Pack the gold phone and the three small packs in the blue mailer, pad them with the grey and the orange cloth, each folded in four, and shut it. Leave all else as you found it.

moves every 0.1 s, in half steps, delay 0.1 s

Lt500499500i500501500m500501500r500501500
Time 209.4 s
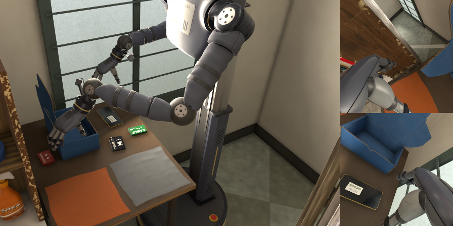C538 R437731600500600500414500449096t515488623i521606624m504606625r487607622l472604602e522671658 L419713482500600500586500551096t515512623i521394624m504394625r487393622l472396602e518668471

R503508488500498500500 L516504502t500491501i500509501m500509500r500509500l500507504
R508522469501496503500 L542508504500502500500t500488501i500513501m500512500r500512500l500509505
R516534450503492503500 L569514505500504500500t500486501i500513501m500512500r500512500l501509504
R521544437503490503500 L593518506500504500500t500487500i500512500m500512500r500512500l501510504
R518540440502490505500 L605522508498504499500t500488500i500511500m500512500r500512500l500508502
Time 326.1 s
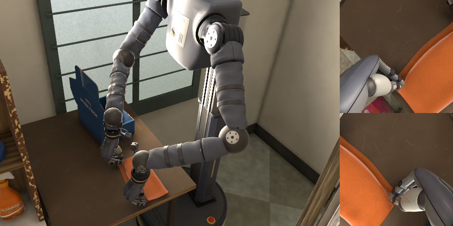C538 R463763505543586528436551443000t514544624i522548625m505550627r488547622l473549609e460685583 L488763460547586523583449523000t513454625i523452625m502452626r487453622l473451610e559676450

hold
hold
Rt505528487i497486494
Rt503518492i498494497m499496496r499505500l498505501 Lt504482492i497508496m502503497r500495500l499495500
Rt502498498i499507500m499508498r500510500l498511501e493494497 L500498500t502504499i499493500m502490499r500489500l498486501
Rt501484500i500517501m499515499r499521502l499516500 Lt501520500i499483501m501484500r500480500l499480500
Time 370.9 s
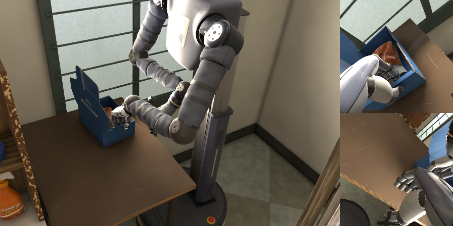C538 R505754546497600502415499448056t515512624i521582625m504582625r488583621l472585610e474699617 L463751548500600500556500417005t516464624i520444625m504444625r487445622l472446609e520683464

R454452503 L498500443500504500500i500508497
R448444500e455480510 L498500436500504500500
R456450501 L497500434500502500500
R467464502 L499500435500502500500
R485482500 L500500433500502500500
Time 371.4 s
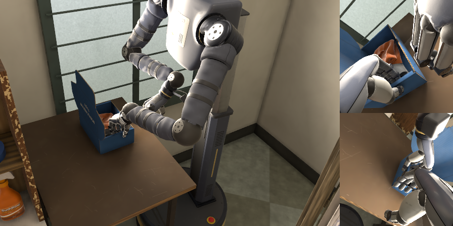C538 R494742546497600502415499448056t515512624i521582625m504582625r488583621l472585610e465695620 L462751533500600499553500415005t515464624i521444625m505444625r488444622l472445609e523676455

R496494500 L499500435500504500500
L498500436500504500500
L498500436501504498500
L498500436
L499500435500502500500
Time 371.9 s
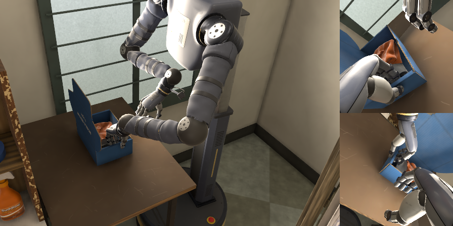C538 R492740546497600503415499448056t515512624i521582625m504582625r488583621l472585610e463694621 L462751516500600500549500413005t515464624i521444625m505444625r488445622l472445609e526667447

L499500435500504500500
L498500436500504500500
L500500437500504500500
L500500437
L498500436500502500500e513488490
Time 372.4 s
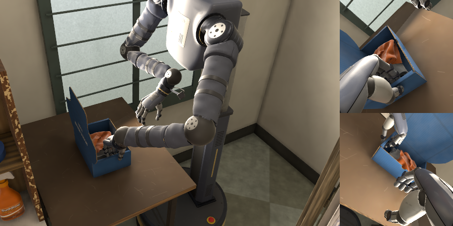C538 R492740546497600503415499448056t515512624i521582625m504582625r488583621l472585610e463694621 L462751498500600500546500411005t515464624i521444625m505444625r488445622l472445609e530663443

L497500438500504500500
L499500444498504499500
L501498455
L500498474500500500500
hold
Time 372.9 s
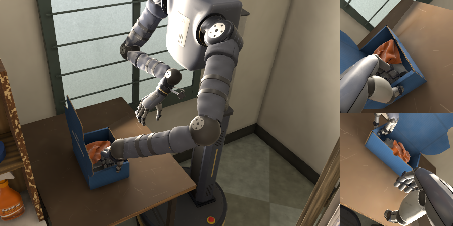C538 R492740546497600503415499448056t515512624i521582625m504582625r488583621l472585610e463694621 L461751483500600499543500410005t515464624i521444625m505444625r488445622l472445609e534661441

L499500502500500500500
hold
Lt502483494m500504499l501501500
hold
hold
R497500497
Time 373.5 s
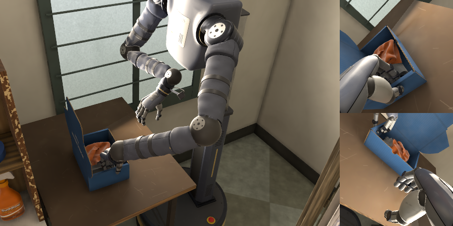C538 R492740546497600503415499448056t515512624i521582625m504582625r488583621l472585610e463694621 L461751482500600500543500410005t515464624i521444625m505444625r488445622l473445609e534662441

R493500491501500498500
R488498487504500495500e504502500
R483498482505500493500e510506502
R481498479506500492500e511506500
R475498477506500490500e511506500
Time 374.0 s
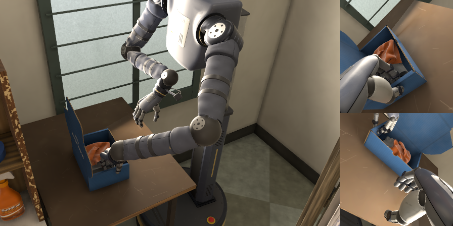C538 R489740543501600505415503448056t515512624i521582625m504582625r488583621l472585610e464695620 L461751482500600500543500410005t516464624i521444625m505444625r488445622l473445609e534662441

R469496474505500487500e513506501
R464496472503500486500e513508499
R458494470502500484500e515508500
R453492472501500481500e517508501
R448488474499498480500e519508501 Li500507498m500504498l499501499
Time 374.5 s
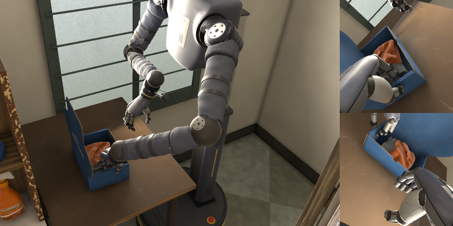C538 R480738535514598510416517448056t515512624i521582625m504582625r488583621l472585610e467697620 L461751482500600500543500410005t516464624i521444625m505444625r488445622l473446609e534662441

R442488478495498481500e518508503
R439488481493500480500e520508504
R434486488491500481500e520508504
R430484493486500481500e521508507
R425484499482502482500e521508507
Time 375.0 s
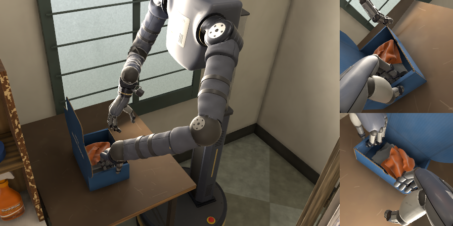C538 R466735530531595506421529446056t515512624i521582625m504582625r488583621l472585610e472699621 L461751482500600500543500410005t516464624i522444625m504444625r488445622l472446608e534662441

R423484507479504483500e523508507
R422484516479504487500e523506507
R422484522478504491500e520506508
R423486529477506493500e520506508 Ll501501500
R425488534476508496500e522506509
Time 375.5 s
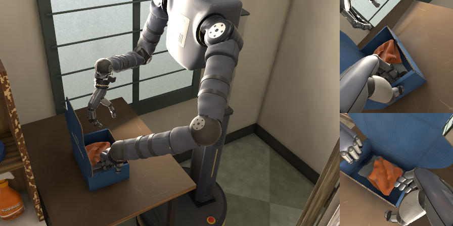C538 R444730533545588485424529442056t515512624i521582625m504582625r488583621l472585610e478700622 L461751482500600500543500410005t516464624i522444625m504444625r488445622l472446608e534662441

R430490538477510499500e522506509
R435490542478510500500e518504508
R441492543482510501500e517504507
R450494542484510502500e515504506
R458496539486508503500e515504506
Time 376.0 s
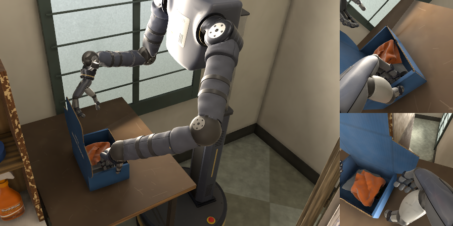C538 R427727542544583466420520443056t515512624i521582625m504582625r488583621l472585610e483702624 L461751482500600500543500410005t516464624i522444625m504444625r488445622l473446609e534662441

R465496533490506504500e511502505
R474496526492506503500e509500504
R483498519495506502500e507500503
R491500511e504502502
Re503502499
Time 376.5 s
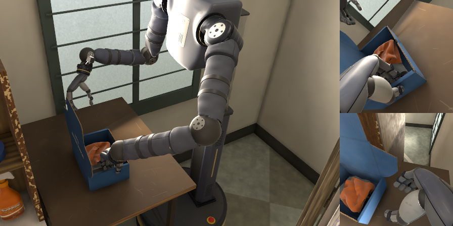C538 R418726550540580455416512447056t515512624i521582625m504582625r488583621l472585610e486702626 L461751482500600500543500410005t516464624i522444625m504444625r488445622l473446609e534661441

hold
hold
R496498498
R478498495
R457500489499500502500
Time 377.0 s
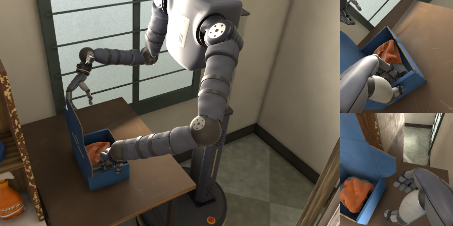C538 R417726550539580455416512448056t515512624i521582625m504582625r488583621l472585610e486702625 L461751482500600500543500410005t516464624i522444625m504444625r488445622l473446609e534662441

R437504479
R427508468
R423516455e424472469
R429524447500500500500e425468467
R435524447e429464467
